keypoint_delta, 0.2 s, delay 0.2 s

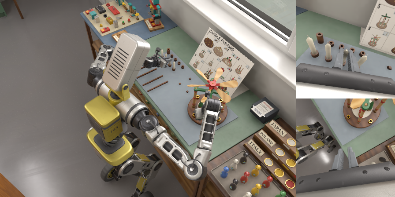R 229 1218 837, -7 94 34, 98 0 20, 13. L 95 1431 1494, 70 42 58, 64 0 -77, 13. Base. Camera 1508, -3 78 62, 100 4 0

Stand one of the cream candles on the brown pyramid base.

L500493500497500504503500496 B500500500
